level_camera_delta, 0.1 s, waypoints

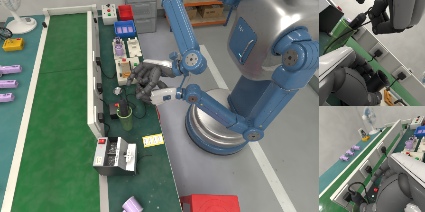R -87 610 502, -66 57 -50, -54 11 84, 45, tips 21 21 176, 21 112 178, 9 62 105, -14 57 94, -30 55 85. L -63 751 658, -69 17 70, 71 0 71, 41, tips 21 -35 176, 30 -96 178, 6 -98 178, -18 -96 173, -39 -95 155. Camera 848, 3 83 56, 100 -3 0

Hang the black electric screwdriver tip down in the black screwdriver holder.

R500500500499500500499t500500500i500499500m500500499r500500500l500500499 L500499500500500500482t503468491i499518495m500510497r501506498l500500500
